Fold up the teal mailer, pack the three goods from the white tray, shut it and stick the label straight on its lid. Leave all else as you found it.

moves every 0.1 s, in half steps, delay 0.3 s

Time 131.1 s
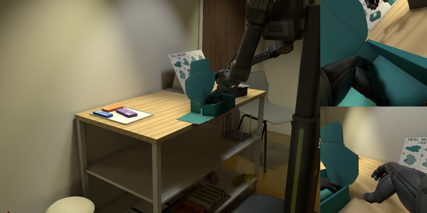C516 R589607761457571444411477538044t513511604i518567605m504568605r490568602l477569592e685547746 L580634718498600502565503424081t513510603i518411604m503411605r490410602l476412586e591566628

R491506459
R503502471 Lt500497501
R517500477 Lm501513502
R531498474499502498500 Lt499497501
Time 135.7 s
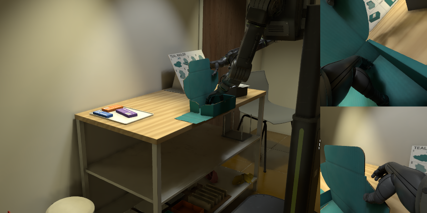C516 R571590746452569446415479548045t513510604i517567605m503567605r489568602l477570592e679532759 L581634718498600502564503424081t515508603i518411604m502411605r490408601l476412586e591566628

R541498462e542488507 Lm498496500
R555506459e556498499 Lt498498500
R554520470500498500500e556516486
R545542496502496499500t500500499e548540467
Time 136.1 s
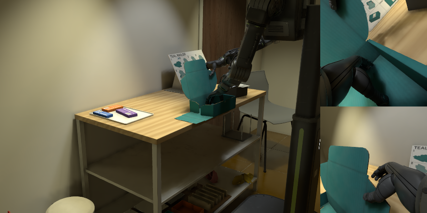C516 R570590747452570447415479549044t513511605i517567605m503568605r490568602l477570592e676533758 L581634718498600502565503424081t515508603i518411604m502411605r490410602l476412586e591566627

R536560517503496501500t500499500e537558455 Lt497499500m499497501
R532572530503496501500t500499500e524564448
R531576536503496501500e514562447
R529568532503496501500 Lt497499500
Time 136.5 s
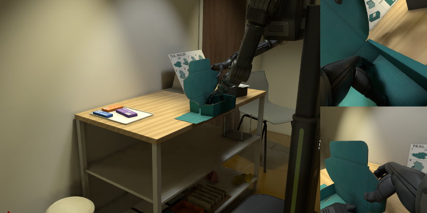C516 R580594743453570447415478547043t512512604i517567605m503568605r490568602l477570592e685535757 L581634718499600502565502424081t515507603i518411604m502410605r490410602l476412586e591566628

R524558528 Lt496499500
R514538517
hold
Lm499497501
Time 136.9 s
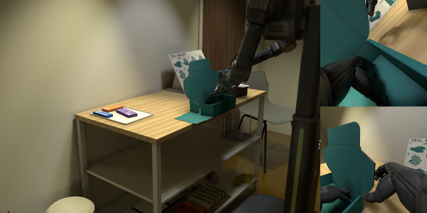C516 R585606749453571446414477545044t512511605i517567605m503568605r490568602l477570592e688545748 L581634718498600502565503424081t514508603i518411604m503410605r490410602l476412586e591566627

hold
hold
hold
hold
R496502502 Lt496499500
